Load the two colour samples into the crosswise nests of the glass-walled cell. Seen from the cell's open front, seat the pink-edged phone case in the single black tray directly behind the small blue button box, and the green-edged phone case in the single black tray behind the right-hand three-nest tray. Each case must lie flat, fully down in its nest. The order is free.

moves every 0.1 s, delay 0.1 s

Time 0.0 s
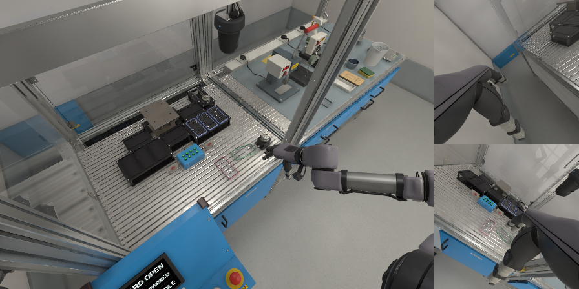C556 R559679346500600500438500578096t515488623i526605624m505606625r484606622l460602603e635596283 L350689251500600500562500422096t515512623i526395624m505394625r484394622l460398603e430643184

hold
R499500498500501500500t500503501i500497501m500496500r500496500l501497501 L496493499
R499501494500502500500t500507501i499493501m500493500r501493500l501495503 L489483496501500500500
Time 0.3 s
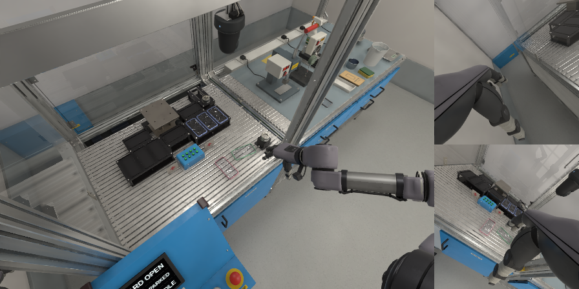C556 R559679346500600500438500579096t515488623i526605625m505606625r484605622l460601604e635596283 L350689251500600500562500422096t515512623i526395624m505394625r484394622l460398603e429642184

R497502489500503500500t500510501i499490501m500490500r501490500l502493503 L481469493
R496503486500504499500t500507502i500497501m500497500r500495500l501497502 L477459490502500500500
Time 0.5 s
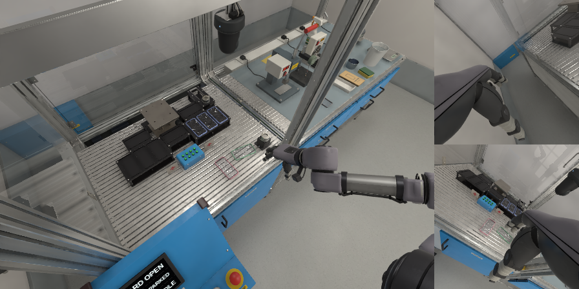C556 R559679344500600500440500580089t515495624i525598626m505600625r485599622l461597606e635598281 L346683250500600501562501422096t515512623i526395624m505394625r484394622l460398603e426640183

R494502484500505499500t500520502i499491501m500494500r500496500l501497501 L475452489502500500500
R494501484500505500500t500501500i500498500m500498500l499503499 L475449487502500500500
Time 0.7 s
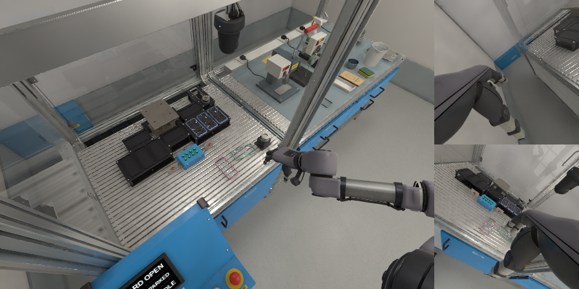C556 R558680342501600500442500582086t515497625i525598626m505598625r485597622l462596606e635601279 L342675248500600502562502422096t515512623i526395624m505394625r484394622l460398603e423639182

R495499486501505500500t500506500i500498500m500497500r500499500l500501500 L479450487502501500500
R495498485501506499500t501518499i500492501m500493500l500499501 L481448486502502500500
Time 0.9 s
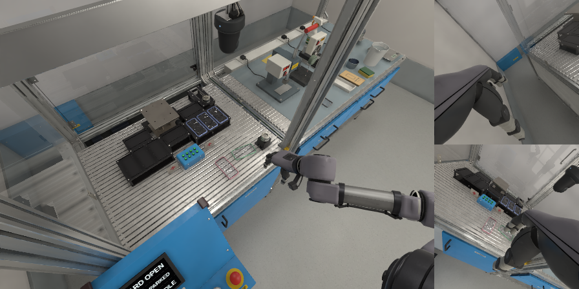C556 R556680338501600501446500584076t515503626i525594626m505595625r485596622l461597606e635608273 L336662245500600504562503421096t515512623i526395624m505394625r484394622l460398603e415632178

R494498485500506499500t500495499i500501499m500501500l500498501 L484448485
R495497486500506500500t500502500i500498500m500498500l500498501 L486446484501502501500
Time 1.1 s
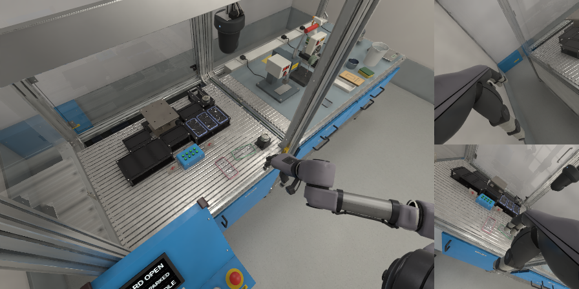C556 R555679335501600501449500586062t515513626i524590627m505592625r485596622l462596606e634610270 L333654243500600505561504421096t515512623i526395624m505394625r484394622l460398603e413630177

R495495487500506500500t499484498i501507498m500504500 L489447483501502501500
R495495487500506500500 L491448482501502500500
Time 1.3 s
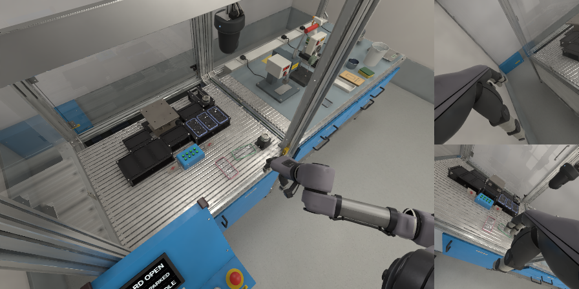C556 R554679332501600501453500588070t515507626i525592627m505593625r485596622l462595607e633615266 L331643239499600506560505420096t515512623i526395624m505394625r484394622l460398603e408625175

R495495488500506500500t500492499 L493447481500503500500
R496495489500506500500i500501500 L496447480500503501500
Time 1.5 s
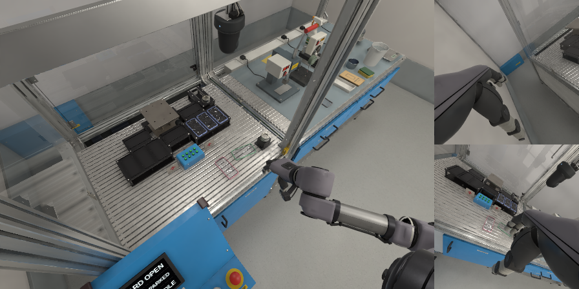C556 R553677329501600501458500591081t515499624i525595625m505595625r485596622l462595607e630621260 L329629235499600506558506419096t515512623i526395624m505394625r484394622l460398603e403617170

R497494489500506500500 L499448478500503501500
R498493489500506500500 L502450477499503501500
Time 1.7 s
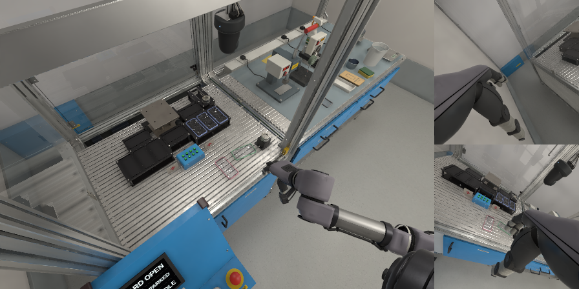C556 R552676327501600501462499593082t515498625i525595626m505595625r485596622l462595607e628625256 L328618230497600506556506417096t515512623i526395624m505394625r484394622l460398603e400611166

R498492490500507500500 L504450475498503501500
R498493491500507500500 L506450475498503500500
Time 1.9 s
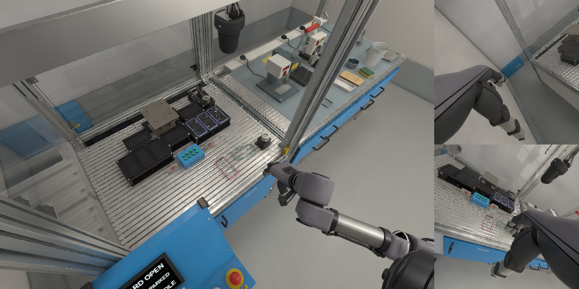C556 R552674325501600501467499594082t515498625i525595626m505595625r485596622l462595607e626627253 L329608225496600505554506416096t515512623i526395624m505394625r484394622l460398603e397606162

R498493490500506500500 L509450473498504500500
R499493490499506500500 L511453472497504501500
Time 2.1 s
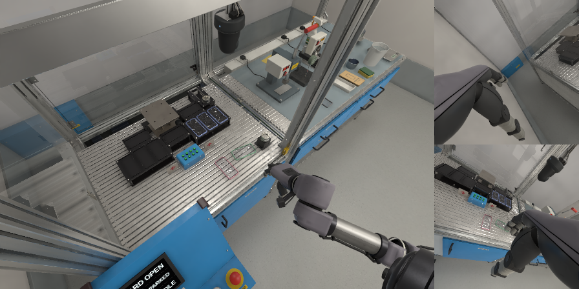C556 R551673323500600501471499596082t515498625i525595626m505595625r485596622l462595607e624631249 L331597219496600503552505414096t515512623i526395624m505394625r484394622l460398603e395599158

R500494492499505500500 L512461474497503501500
R499495494500504501500 L511468479498502501500
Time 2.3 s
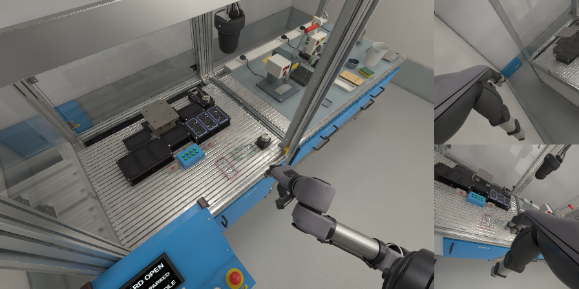C556 R551671321500600500475500597082t515498625i525595626m505595625r485596622l462595607e622633246 L333588213495600501550504413096t515512623i526395624m505394625r484394622l460398603e395594154

R499497496500503500500 L507481487
L503491494499501500500
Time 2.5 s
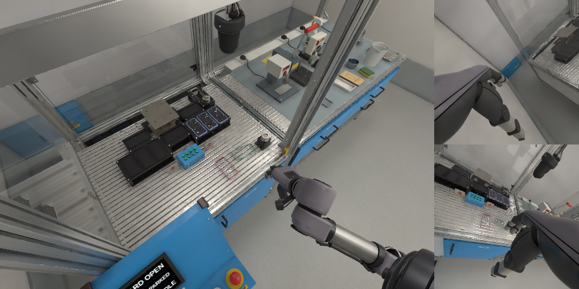C556 R551671320500600500477500597082t515498625i525595626m505595625r485596622l462595607e620634244 L335583210494600500549503413096t515512623i526395624m505394625r484394622l460398603e394591151

hold
hold
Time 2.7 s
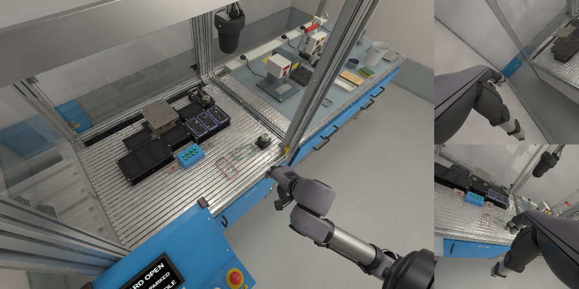C556 R551671320500600500478500597082t515498625i525595626m505595625r485596622l462595607e619635244 L335583210494600500548503412096t515512623i526395624m505394625r484394622l460398603e394591152

hold
R500501500 L500501499
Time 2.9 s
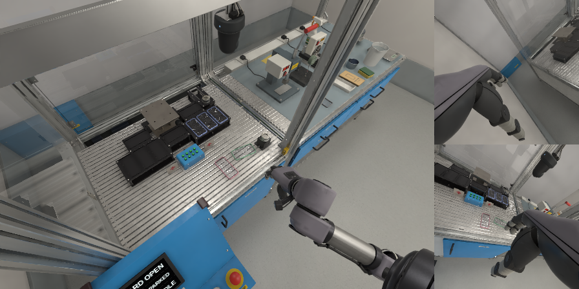C556 R551671320500600500478500597082t515498625i525595626m505595625r485596622l462595607e619635244 L335583210494600500548503412096t515512623i526395624m505394625r484394622l460398603e394591152

R501505500e502502501 L500505500e500505500
R501510500e503508501 L500510500e500510501
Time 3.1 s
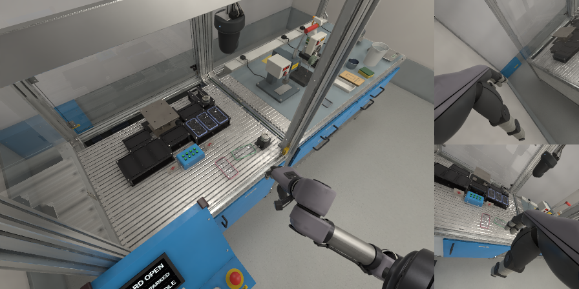C556 R551671320500600500478500597082t515498625i525595626m505595625r485596622l462595607e619635244 L335583210494600500548503412096t515512623i526395624m505394625r484394622l460398603e394591152

R500514500e502514501 L500515500e500516502
R499518500e501519501 L500518499e500519500
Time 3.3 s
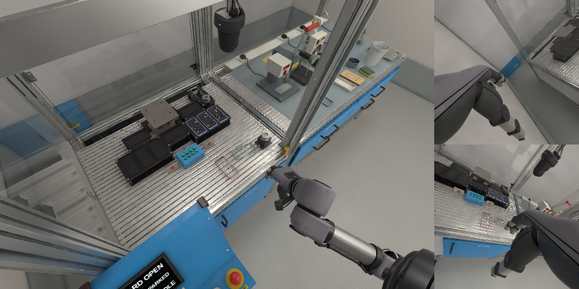C556 R551671320500600500478500597082t515498625i525595626m505595625r485596622l462595607e620635244 L335583210495600500548503412096t515512623i526395624m505394625r484394622l460398603e394591152

R500522500e499522499 L500522500e500521499
R500527500e497524496 L500527500e502522495
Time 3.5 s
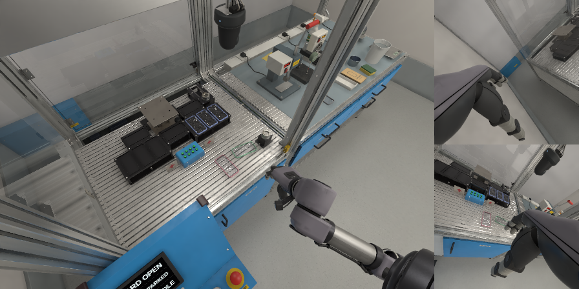C556 R551671320500600500478500597082t515498625i525595626m505595625r485596622l462595607e620634244 L335583210494600500548503412096t515512623i526395624m505394625r484394622l460398603e394589152

R500528500e496525495 L500528500e502522494
R500523500e498523498 L500523500e501521497
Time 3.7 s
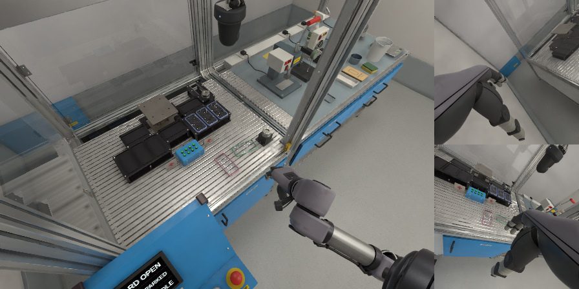C556 R551672320500600500478500597082t515498625i525595626m505595625r485596622l462595607e619636243 L335585210495600500548502412096t515512623i526395624m505394625r484394622l460398603e395591150

R500521500e500521499 L500521500e500521500
R500521500e500522500 L500521500e500522500
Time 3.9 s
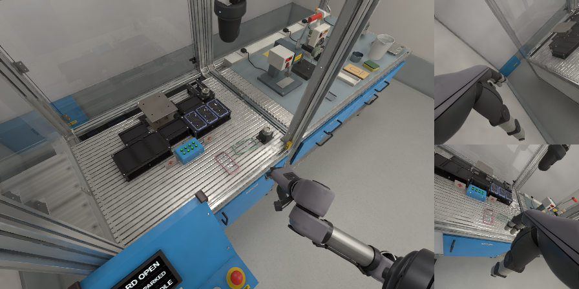C556 R551672320500600500478500597082t515498625i525595626m505595625r485596622l462595607e619635243 L335585210494600500548503412096t515512623i526395624m505394625r484394622l460398603e395590150

R500522499e500522500 L500522500e500522500
R500521500e501521501 L500521500e500522501
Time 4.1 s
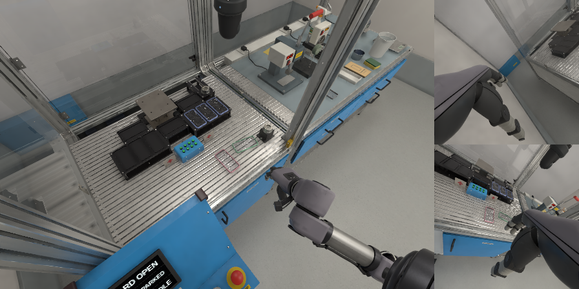C556 R551672320500600500478500597082t515498625i525595626m505595625r485596622l462595607e619635243 L335585210495600500548503412096t515512623i526395624m505394625r484394622l460398603e395590150

R500522500e501521500 L500522500e500522501
R500520500e501521501 L500520500e500521501
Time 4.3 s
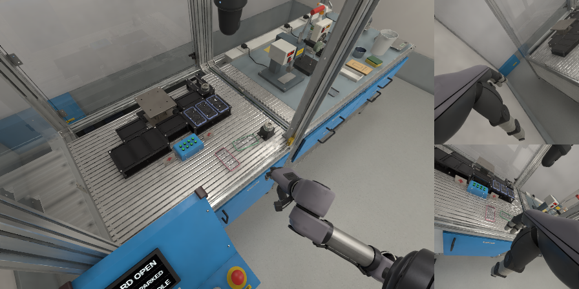C556 R551672320500600500478500597082t515498625i525595626m505595625r485596622l462595607e619636243 L335584210494600500548503412096t515512623i526395624m505394625r484394622l460398603e395591150

R500522500e500522500 L500522500e500522500
R500523500e499523500 L500523500e500522499
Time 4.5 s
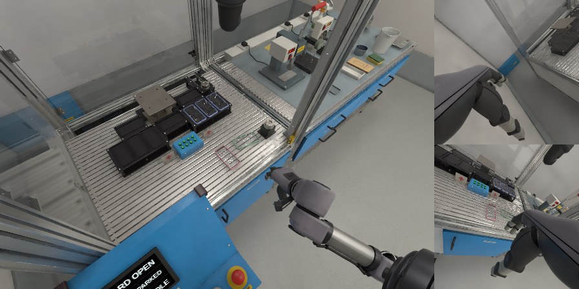C556 R551672320500600500478500597082t515498625i525595626m505595625r485596622l462595607e619636243 L335584210494600500548503412096t515512623i526395624m505394625r484394622l460398603e395591150

R500522500e500522500 L501522500e500522501
R499521500e500521501 L500521500e500522501
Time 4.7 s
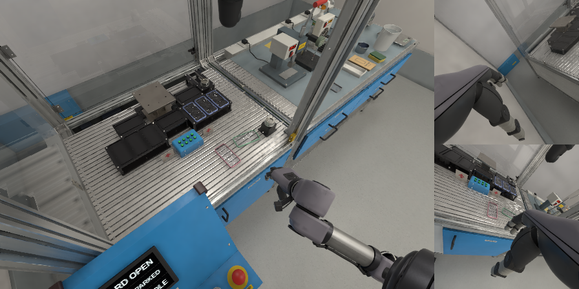C556 R551672320500600500478500597082t515498625i525595626m505595625r485596622l462595607e619635243 L335585210495600500548503412096t515512623i526395624m505394625r484394622l460398603e395590150

R500522500e500522500 L500522500e500522500
R500523500e500522500 L500523500e500522500
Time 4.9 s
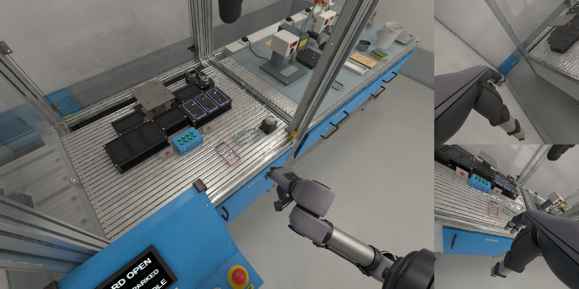C556 R551672320500600500478500597082t515498625i525595626m505595625r485596622l462595607e619636243 L335585210495600500548503412096t515512623i526395624m505394625r484394622l460398603e395591150

R500521500e501521500 L500521500e500521501
R500521500e501521501 L500521500e500522501
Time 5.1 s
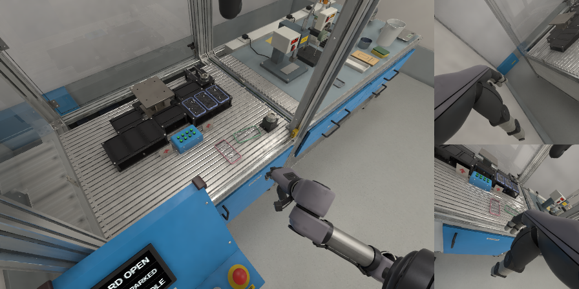C556 R551672320500600500478500597082t515498625i525595626m505595625r485596622l462595607e619635243 L335585210494600500548503412096t515512623i526395624m505394625r484394622l460398603e395590150

R500522500e500522500 L500522500e500522500
R500523500e500522500 L500523500e500522500
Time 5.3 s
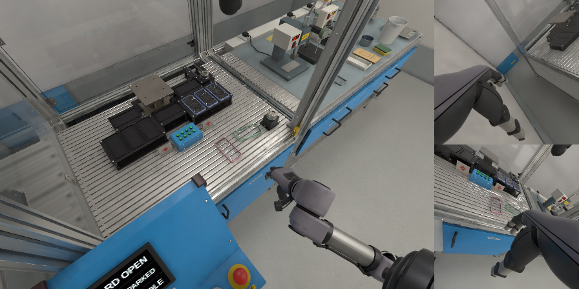C556 R551672320500600500478500597082t515498625i525595626m505595625r485596622l462595607e619636243 L335584210494600500548503412096t515512623i526395624m505394625r484394622l460398603e395591150

R500522500e500522500 L500522500e500522500
R500520500e500521500 L500521500e500521501
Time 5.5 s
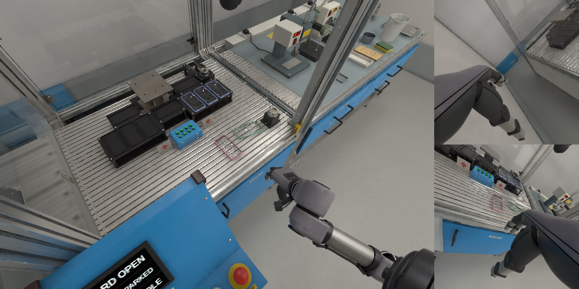C556 R551672320500600500478500597082t515498625i525595626m505595625r485596622l462595607e619635243 L335585210495600500548502412096t515512623i526395624m505394625r484394622l460398603e395590150

R500521500e501521501 L500521500e500522501
R500518500e503520503 L500518500e499522505
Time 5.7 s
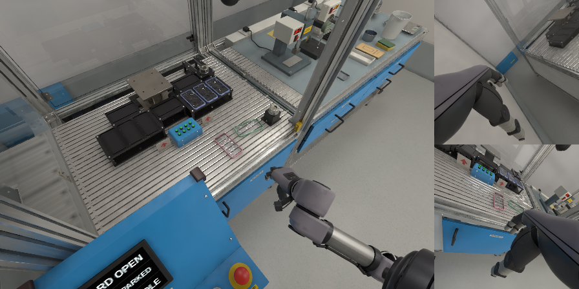C556 R551672320500600500478500597082t515498625i525595626m505595625r485596622l462595607e619635243 L335585210495600500548503412096t515512623i526395624m505394625r484394622l460398603e395590150

R500513500e504516505 L500513500e498519507
R500508500e503510504 L500508500e499512505
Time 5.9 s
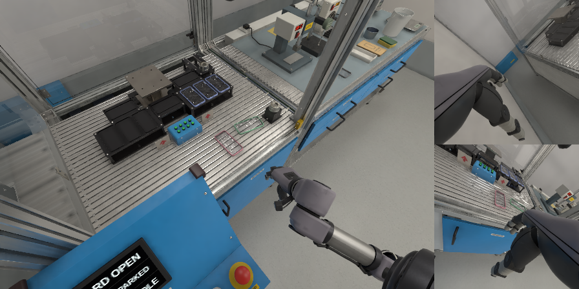C556 R551671320500600500478500597082t515498625i525595626m505595625r485596622l462595607e619634243 L335583210494600500548503412096t515512623i526395624m505394625r484394622l460398603e395590151

R500504500 L500503500
L500501500
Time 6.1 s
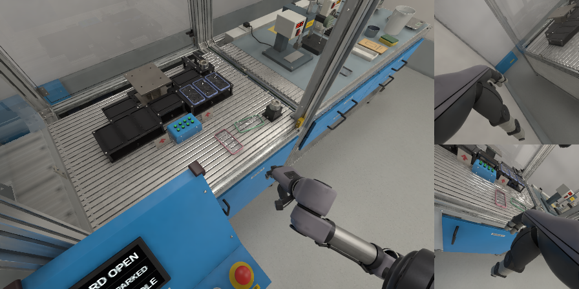C556 R551670320500600500478500597082t515498625i525595626m505595625r485596622l462595607e620634244 L335582210494600500548503412096t515512623i526395624m505394625r484394622l460398603e394590152

hold
hold
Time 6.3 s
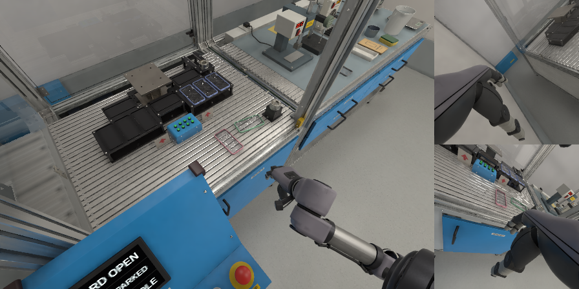C556 R551671320500600500478500597082t515498625i525595626m505595625r485596622l462595607e620635244 L335583210494600500548503412096t515512623i526395624m505394625r484394622l460398603e394591152

hold
B501498501
B502492505
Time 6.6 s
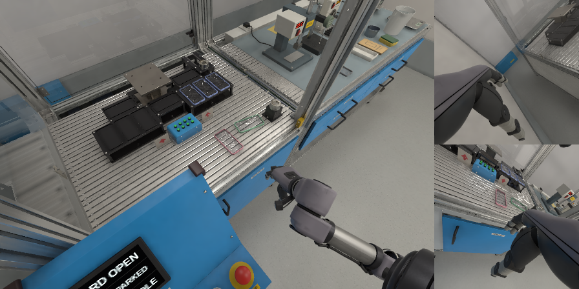C556 R551671320500600500478500597082t515498625i525595626m505595625r485596622l462595607e620635244 L335583210494600500548503412096t515512623i526395624m505394625r484394622l460398603e394591152

B505483511
B508473517
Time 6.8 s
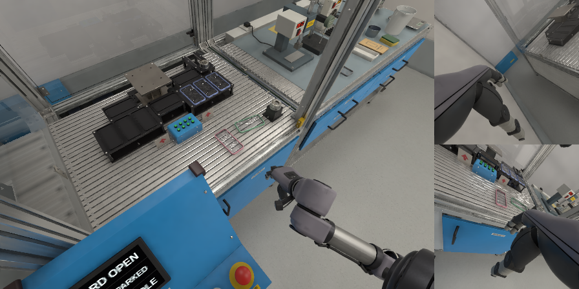C556 R551671319500600500478500597082t515498625i525595626m505595625r485596622l462595607e620635244 L335583210494600500548503412096t515512623i526395624m505394625r484394622l460398603e394591152

B511464522
B514456527
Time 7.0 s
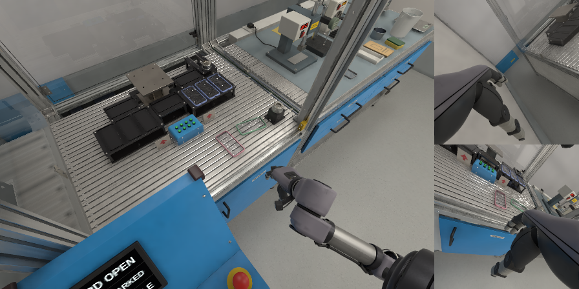C556 R551671319500600500478500597082t515498625i525595626m505595625r485596622l462595607e620635244 L335583210494600500548503412096t515512623i526395624m505394625r484394622l460398603e394591152

B516449532
B518443536
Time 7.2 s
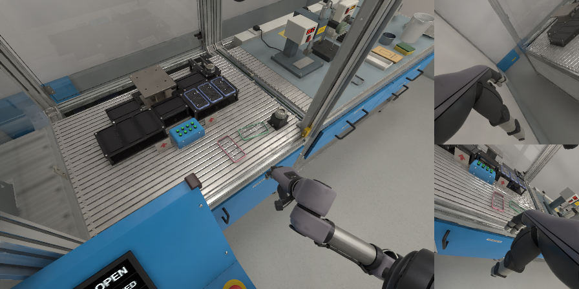C556 R551671320500600500478500597082t515498625i525595626m505595625r485596622l462595607e621635248 L335583210494600500548503412096t515512623i526395624m505394625r484394622l460398603e397591153

B520438539
B521435540
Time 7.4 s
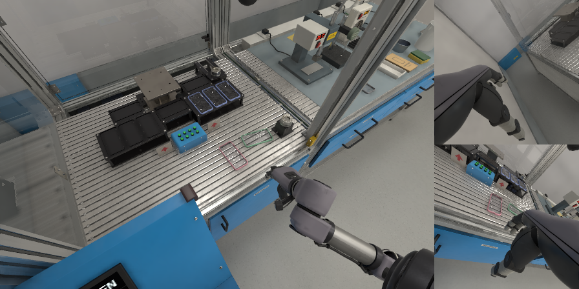C556 R551671320500600500478500597082t515498625i525595626m505595625r485596622l462595607e620635244 L335583210494600500548503412096t515512623i526395624m505394625r484394622l460398603e394591152

B522433542
B523431543
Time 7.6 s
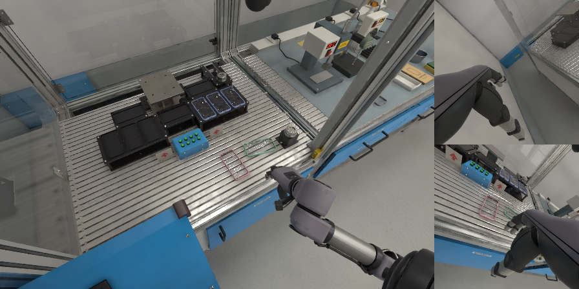C556 R551671320500600500478500597082t515498625i525595626m505595625r485596622l462595607e620635244 L335583210494600500548503412096t515512623i526395624m505394625r484394622l460398603e394591152

B523432543
B521435541
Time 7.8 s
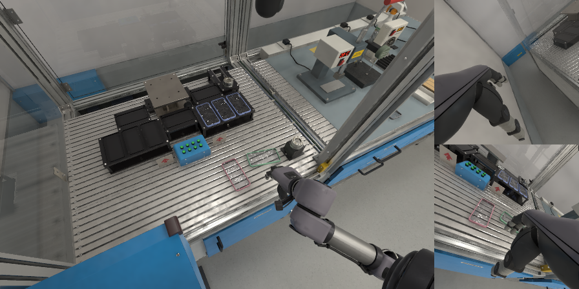C556 R551671320500600500478500597082t515498625i525595626m505595625r485596622l462595607e619635244 L335583210494600500548503412096t515512623i526395624m505394625r484394622l460398603e394591152

B521437540
B519441537
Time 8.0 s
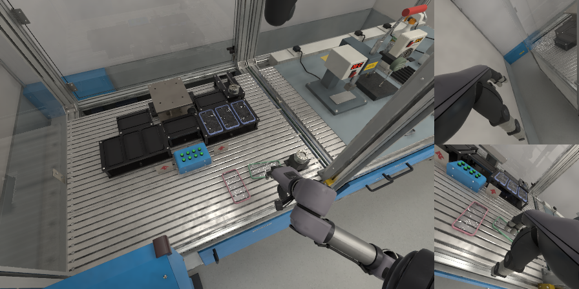C556 R551671320500600500478500597082t515498625i525595626m505595625r485596622l462595607e620635244 L335583210494600500548503412096t515512623i526395624m505394625r484394622l460398603e394591152

B517447533
B514455529
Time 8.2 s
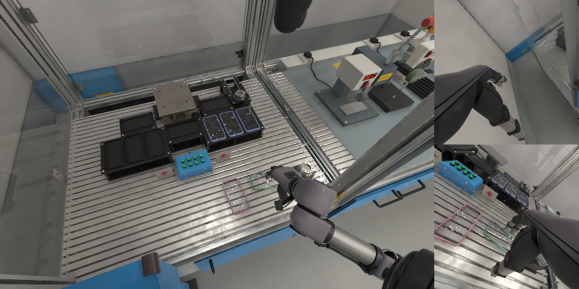C556 R551671320500600500478500597082t515498625i525595626m505595625r485596622l462595607e620635247 L335583210495600500548503412096t515512623i526395624m505394625r484394622l460398603e396591152

B512462524
B510470519
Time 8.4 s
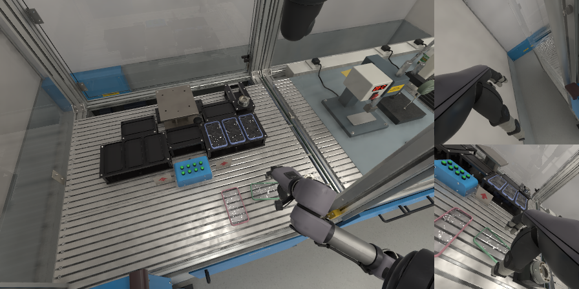C556 R551671320500600500478500597082t515498625i525595626m505595625r485596622l462595607e620635246 L335583210494600500548503412096t515512623i526395624m505394625r484394622l460398603e396591152

B507479513
B503488507
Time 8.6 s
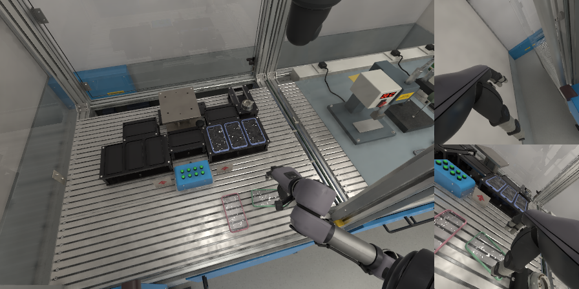C556 R551671320500600500478500597082t515498625i525595626m505595625r485596622l462595607e620635245 L335583210495600500548503412096t515512623i526395624m505394625r484394622l460398603e395591152

hold
hold
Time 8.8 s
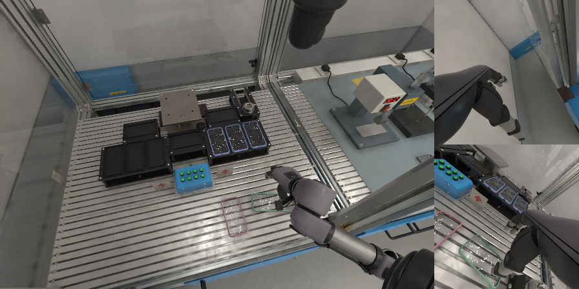C556 R551671320500600500478500597082t515498625i525595626m505595625r485596622l462595607e620635244 L335583210494600500548503412096t515512623i526395624m505394625r484394622l460398603e394591152

hold
hold
